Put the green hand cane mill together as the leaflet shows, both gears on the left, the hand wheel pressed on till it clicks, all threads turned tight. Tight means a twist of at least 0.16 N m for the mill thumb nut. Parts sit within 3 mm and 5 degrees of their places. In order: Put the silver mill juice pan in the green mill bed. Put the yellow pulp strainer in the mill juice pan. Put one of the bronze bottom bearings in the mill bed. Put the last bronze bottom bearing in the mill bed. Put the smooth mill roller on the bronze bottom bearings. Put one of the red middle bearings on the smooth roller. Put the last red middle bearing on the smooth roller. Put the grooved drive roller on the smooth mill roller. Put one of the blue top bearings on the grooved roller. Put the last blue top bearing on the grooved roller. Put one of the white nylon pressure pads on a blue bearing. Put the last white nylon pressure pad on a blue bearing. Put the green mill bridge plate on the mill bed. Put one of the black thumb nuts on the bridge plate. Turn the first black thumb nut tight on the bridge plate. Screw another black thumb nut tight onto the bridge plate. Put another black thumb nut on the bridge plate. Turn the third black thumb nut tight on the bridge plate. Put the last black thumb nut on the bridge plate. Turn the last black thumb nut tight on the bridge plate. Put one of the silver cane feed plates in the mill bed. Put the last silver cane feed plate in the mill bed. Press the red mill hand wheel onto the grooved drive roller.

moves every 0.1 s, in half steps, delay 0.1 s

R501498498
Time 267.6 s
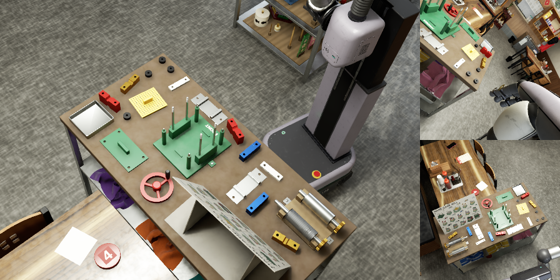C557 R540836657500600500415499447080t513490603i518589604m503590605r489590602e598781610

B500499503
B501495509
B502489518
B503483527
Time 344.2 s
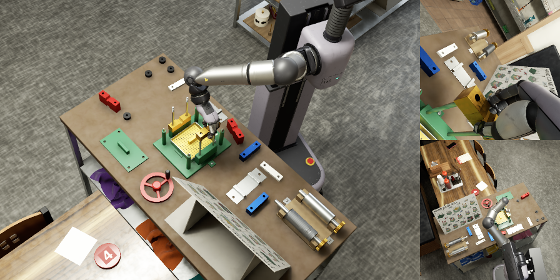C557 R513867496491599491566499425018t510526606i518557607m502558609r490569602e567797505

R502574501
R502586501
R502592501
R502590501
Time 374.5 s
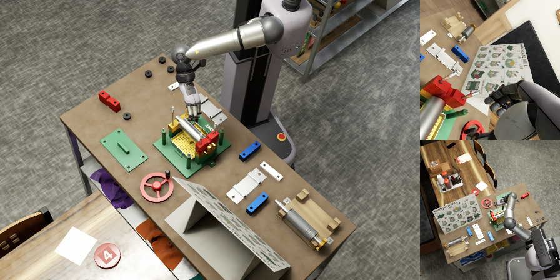C557 R490855510490599490535495407046t513510604i518568605m503568605r490569602e553791543

R388524567502542501500
R388528567503542503500
R390532567503542503500
R390536567503542500500
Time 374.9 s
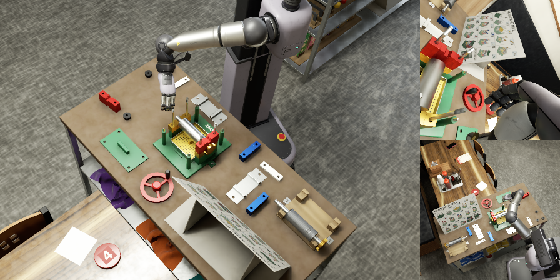C557 R469860522488599495510496401046t513510604i518568605m503568605r490569602e539794542

R392538566503542500500
R392540566502542501500
R392544566502542501500
R393548564502542501500
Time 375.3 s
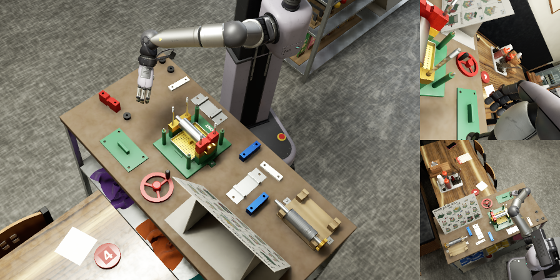C557 R452867532488599499488497401046t513510604i518568605m503568605r490569602e524800543

R394552562503542500500
R396556561503542500500
R400562559502542501500
R404570557502542501500
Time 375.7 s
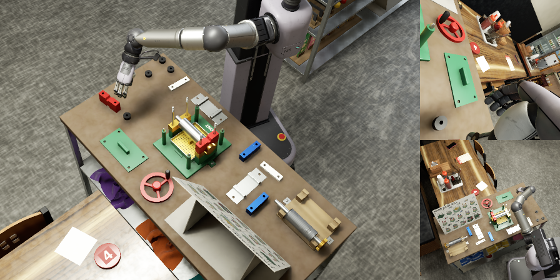C557 R433876543489599503463499407046t513510604i518568605m503568605r490569602e509810546

R415580551502540501500
R436590538502536501500e445558527
R459590523502528501500
R481562510502518501500
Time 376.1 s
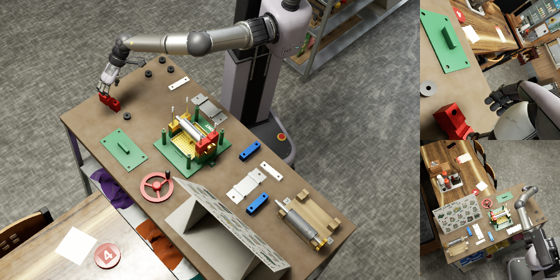C557 R419891552491599507442500418046t513510604i518568605m503568605r490569602e499820551

R495530503
hold
hold
R503498500499500502500
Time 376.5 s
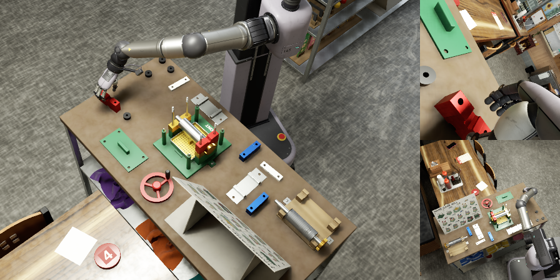C557 R417897553491599508438501422046t513510604i518568605m503568605r490569602e498822551

hold
hold
R501516498
R503534497
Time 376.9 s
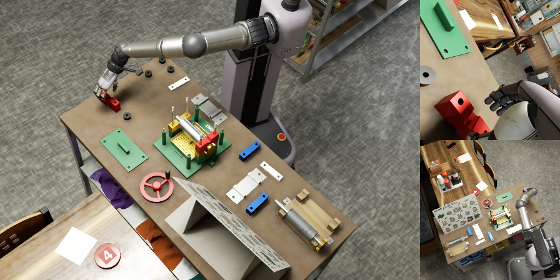C557 R417897553490599507438500422046t513510604i518568605m503568605r490569602e498822552

R503546497
R503542500
R503528500
hold
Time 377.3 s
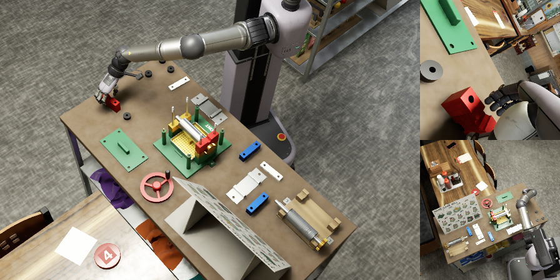C557 R417905552491599507438500422046t513510604i518568605m503568605r490569602e496825553

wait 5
R503498500
hold
hold
Rt500514500i500491500m500490500
Rt499520500i501493501m500492502
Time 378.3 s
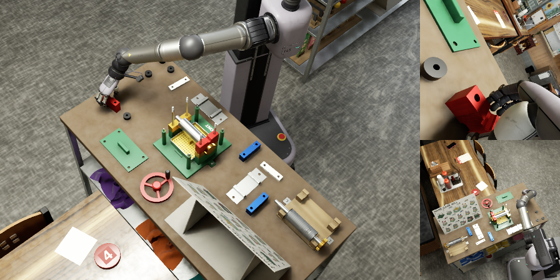C557 R417906552491599507438500422045t513510604i518568605m503568605r490569602e496826553

Rt500518500i500493501m500492502
Rt500511500i500493501m500491500
Rt501512499i499493501m500489499
Rt501517496i500493500m500488498
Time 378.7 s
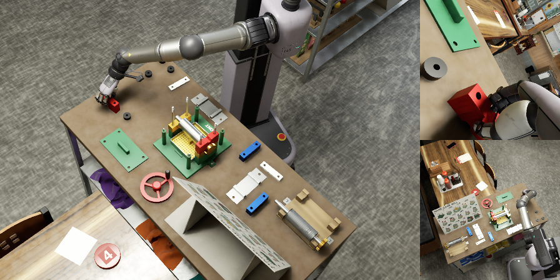C557 R417906552490599507438500422020t512526605i518560606m503559607r490569602e496826553

Rt502522494i500493500m500488497
Rt502523492i500491499m500487496
Rt502522493
Rt501519494
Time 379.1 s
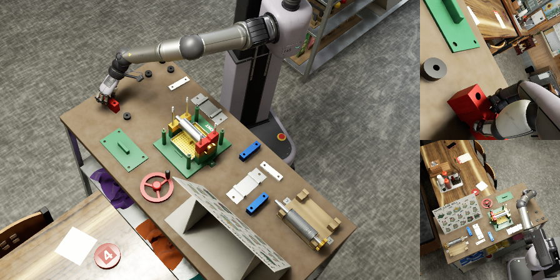C557 R417906552490599507438500422018t512527606i519559608m502558608r490569602e496825553

Rt500518494
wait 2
R506472500500496500500
R514444496500490500500
R533420486500478500500
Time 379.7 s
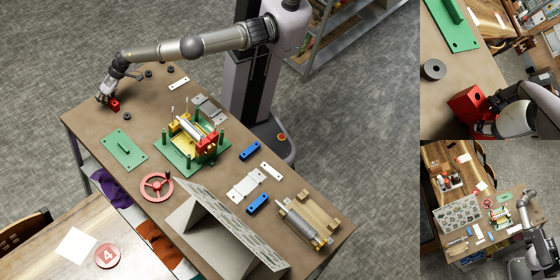C557 R417902552491599507440500420019t512527606i519558608m502558608r490569602e497824552

R556414477500466500500e536444486
R571416472500458500500e541440485
R578422470499454502500
R581424469500452500500
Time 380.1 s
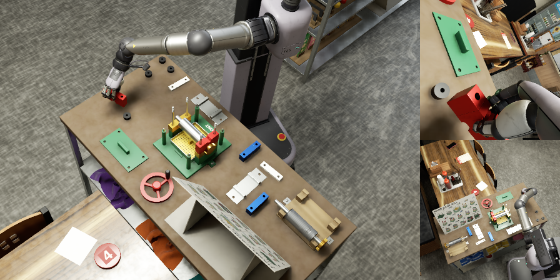C557 R428888548488599505459500409019t512527606i519558608m502558608r490569602e505814549

R584428466500452500500
R584428466498452499500
R584430466498454499500
R585430468498454499500
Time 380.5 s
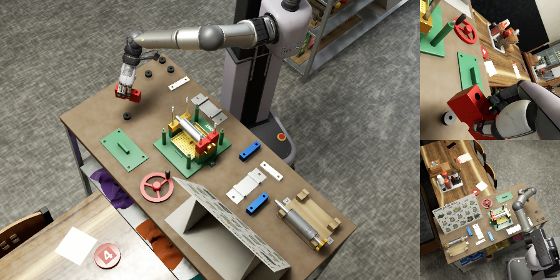C557 R442876542487599501487499401019t512527606i519558608m502558608r490569602e514805546

R587432466500452500500
R587432466500452500500
R587434466500452500500
R588434465498452499500
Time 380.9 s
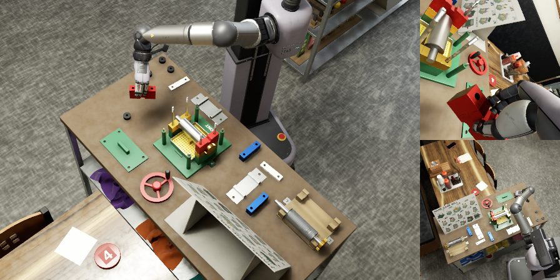C557 R457865536487599497516499401019t512527606i519558608m502558608r490569602e524798545

R589436466498452499500e557466504
R591438464498454499500e559468505
R591440464500454500500e560472506
R592446463501454498500
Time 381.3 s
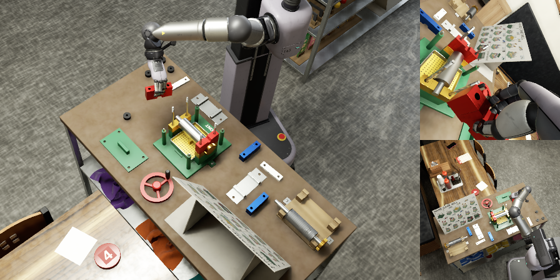C557 R472854529489599493543498410019t512527606i519558608m502558608r490569602e536792545

R591458464500454500500
R576490470498460499500
R555520479498470499500
R530526489500482497500
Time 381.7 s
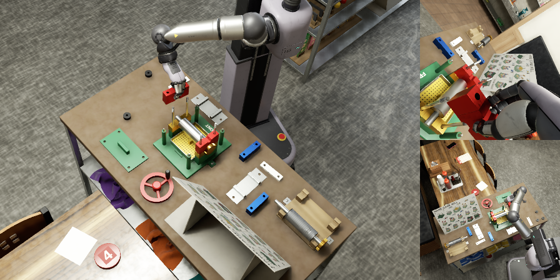C557 R486851524491599490563498423019t512527606i519558608m502558608r490569602e544791545

hold
hold
hold
hold
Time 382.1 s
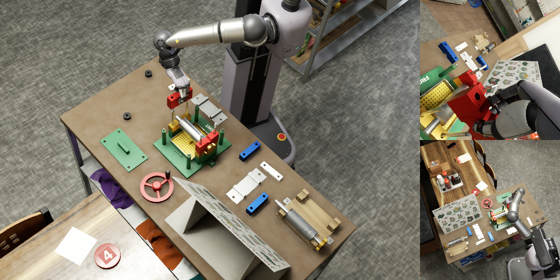C557 R487854523492599490566498425019t512527606i519558608m502558608r490569602e544791544

R503498503503492500500
R502498504505486497500
R502498504505486497500
hold
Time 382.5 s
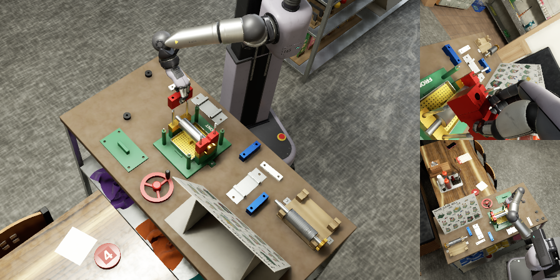C557 R487854523494600492571499429019t512527606i519558608m502558608r490569602e542791544

hold
hold
R503502500
R503508500
R502514501
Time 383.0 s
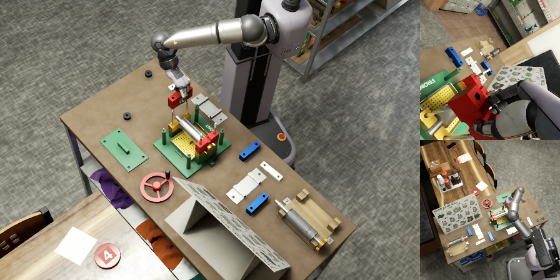C557 R487854523494600492571499430019t512527606i519558608m502558608r490569602e542792544

R503516503
R503512503
hold
hold
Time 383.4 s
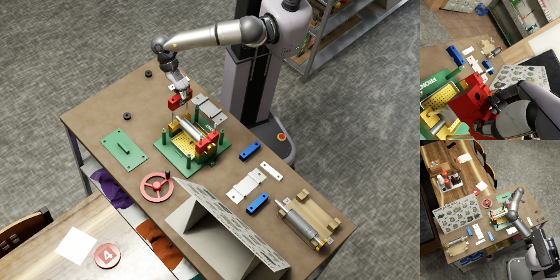C557 R487857523494600492571499430019t512527606i519558608m502558608r490569602e541792543

hold
R502508501
R502518501
R502526501
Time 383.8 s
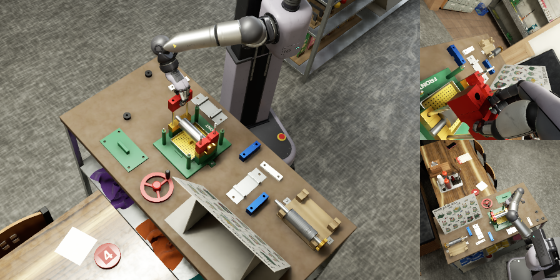C557 R487859523494600492571499430019t512527606i519558608m502558608r490569602e541793543

R502532501
R502546501
R503564500
R503580500
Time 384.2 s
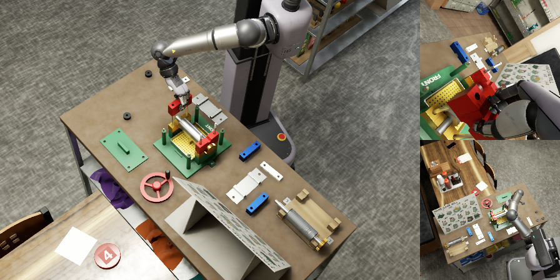C557 R487867523494600492571499430019t512527606i519558608m502558608r490569602e539795541

R503588503
R503578503
R503558503
R502532501
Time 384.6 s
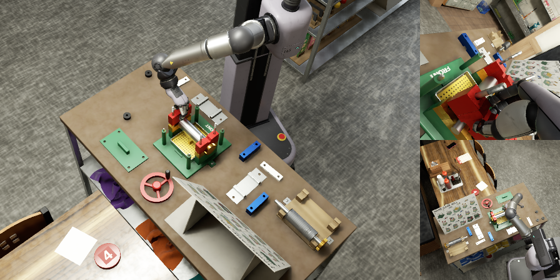C557 R487882523494600493571499430019t512527606i519558608m502558608r490569602e534800538

hold
hold
hold
Rt501485499i500509500m499510500
Rt504480499i500511500m500510500
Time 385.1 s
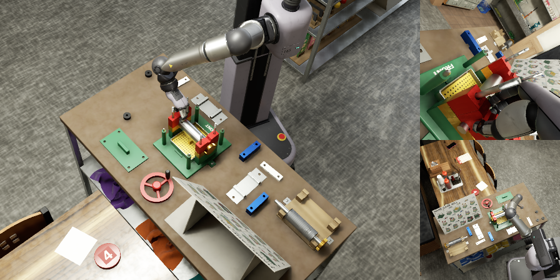C557 R487883523494600492571499430019t512526606i519559608m502558608r490569602e533801538

Rt507478498i499509499m501508498
Rt502485498i499505499m501506498
Rt498494499m501502498
Rt496501500i500500499m501501499
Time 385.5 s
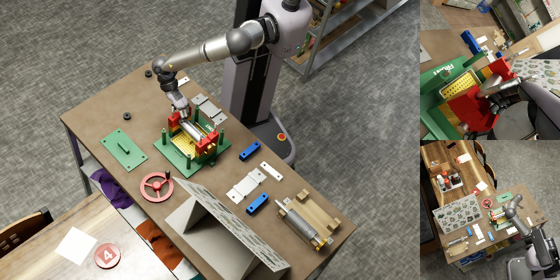C557 R487883523494600492571499430050t517505604i518568607m502568607r490569602e533801538

Rt497504500
Rt498504500
Ri500500499
hold
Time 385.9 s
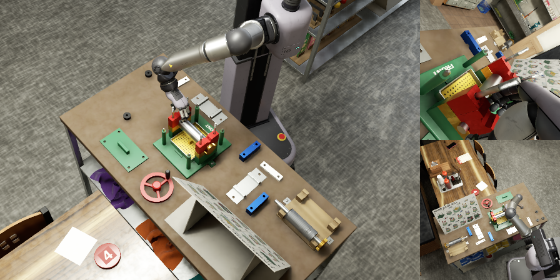C557 R487883523494600492571499430047t513508604i518568605m503567605r490569602e533801538

Rm500500499
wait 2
R502462501t500493500i500509500m500510500r500508500
R502422501t500490500i500513500m500513500r500512500
R504386501e535458524
R506378500500504500500
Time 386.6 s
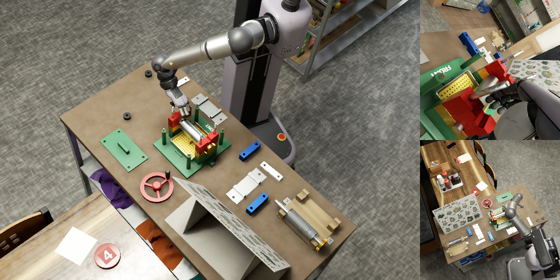C557 R487873523494600492571499430066t512500604i518579606m503579605r489579602e537797540

R508396488501518498500t500498500
R514422475501532498500
R519444459501542498500
R526458448501544498500
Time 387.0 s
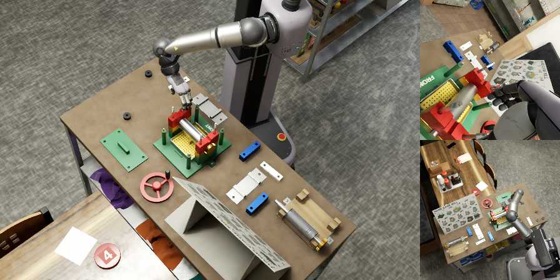C557 R488858521494600494562499422070t512498604i518581605m503580605r489581602e546792542

R526464448501542498500
R523470454500538497500
R515480470498526499500
hold
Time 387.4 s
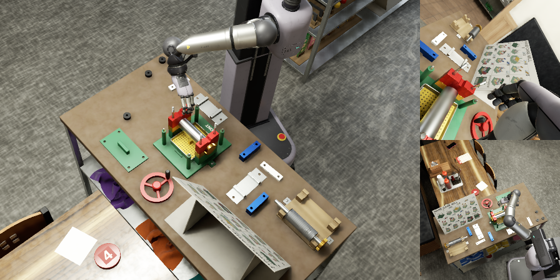C557 R492852512494600496541499409070t512498604i518581605m503580605r489581602e555793541

hold
R502498501500500500500
hold
hold
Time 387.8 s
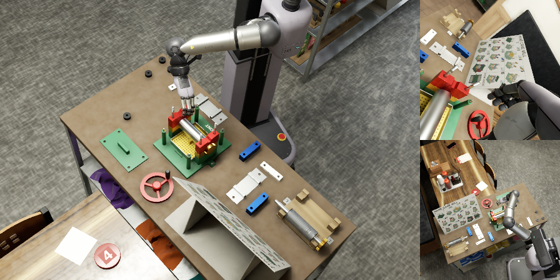C557 R493851511494600496538499407070t512498604i518581605m503580605r489581602e556793541

B504503500
B511508500
B519514500
B526519500
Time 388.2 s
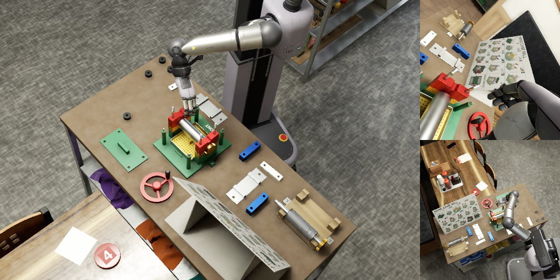C557 R497851509494600496538498408070t512498604i518581605m503580605r489581602e561793538

B533524499
B539528499
B544532500
B548535500
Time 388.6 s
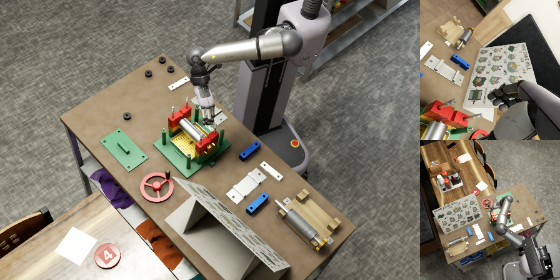C557 R515851499494600496538499407070t512498604i518581605m503580605r489581602e579793528

B551537499
B553539499
B554540499
B555540500
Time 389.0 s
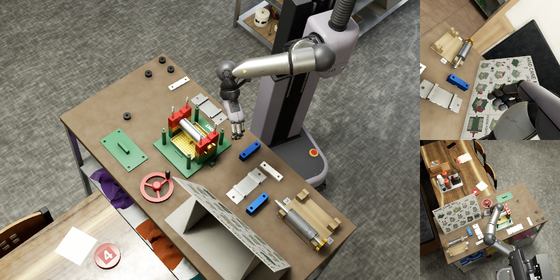C557 R540851485494600496538499407070t512498604i518581605m503580605r489581602e604793515

B554539500
B551537499
B548535499
B544532500
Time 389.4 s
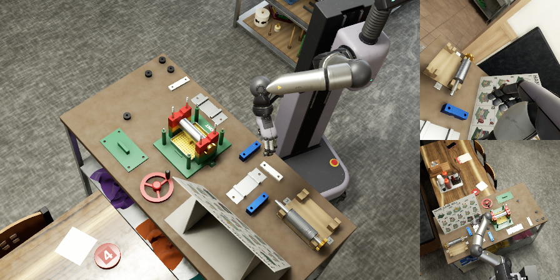C557 R565851471494600496537499407070t512498604i518581605m503580605r489581602e628793501

B539528500
B533524500
B526519499
B519514499
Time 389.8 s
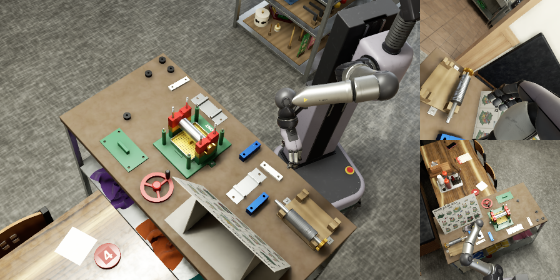C557 R582851462494600496537499407070t512498604i518581605m503580605r489581602e644793492

B511508500
B504503500
hold
hold
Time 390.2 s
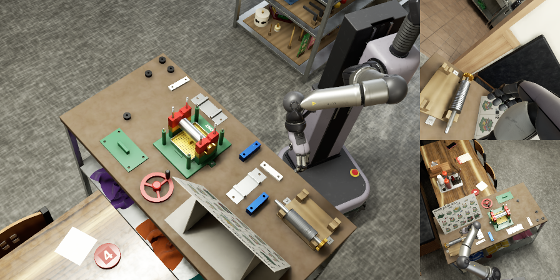C557 R584851461494600496537499407070t512498604i518581605m503580605r489581602e647793490

hold
hold
R511514483500514500500
R516532469501528498500
